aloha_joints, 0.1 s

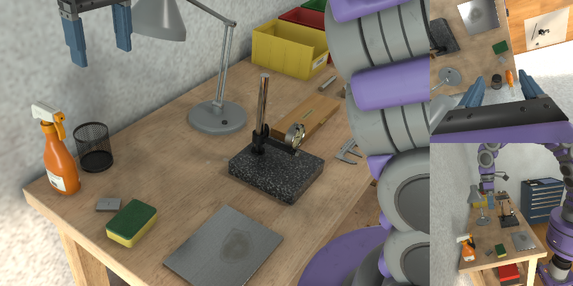R joints -2 10 5 15 -8 29 4, 570 -44 394, 2 2 -100, 12 99 2, 73. Torso joints 192. Camera 77 349 665, 46 -66 -60, -82 -58 1
[-0.032, 0.173, 0.090, 0.265, -0.133, 0.510, 0.063, 0.77, 0.192]

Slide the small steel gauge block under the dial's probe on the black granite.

[0.003, 0.171, 0.092, 0.305, -0.096, 0.443, 0.292, 0.50, 0.192]
